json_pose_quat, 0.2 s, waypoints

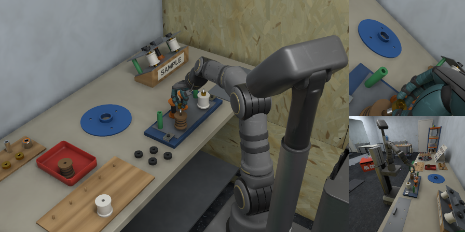R 480 -242 132, 0 0 -100, 98 -18 0, 13, tips 13 27 104, 20 52 105, 6 53 105. Base. Camera -225 753 1012, 47 -64 -61, -81 -58 -2
{"arm": {"position": [0.480, -0.242, 0.132], "rotation": [0.001, 0.767, 0.642, 0.001], "gripper": 0.013, "thumb": [0.013, 0.027, 0.104], "index": [0.020, 0.052, 0.105], "middle": [0.006, 0.053, 0.105]}, "base": [0.000, 0.000, 0.000]}

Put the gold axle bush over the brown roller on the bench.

{"arm": {"position": [0.493, -0.222, 0.148], "rotation": [0.002, 0.753, 0.658, 0.001], "gripper": 0.000, "thumb": [0.014, 0.037, 0.101], "index": [0.019, 0.047, 0.104], "middle": [0.005, 0.048, 0.103]}}
